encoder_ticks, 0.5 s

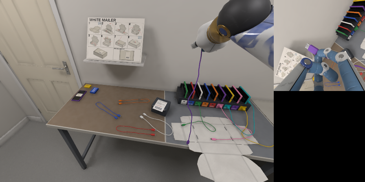R joints 80 36 134 89 103 -72 49, 542 -1 591, 90 -9 -42, -42 4 -91, 10, tips 0 28 101, 6 -1 143, -6 0 143. Torso joints 532. Base. Camera 25 165 721, 79 14 -59, 17 -99 0
2963,2460,3578,3058,3216,1232,2609,10,0,28,101,6,-1,143,-6,0,143,532,0,0,2048

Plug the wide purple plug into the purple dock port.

2964,2461,3577,3058,3216,1232,2608,0,0,27,101,-2,-1,139,2,-1,140,532,-12,-15,2048
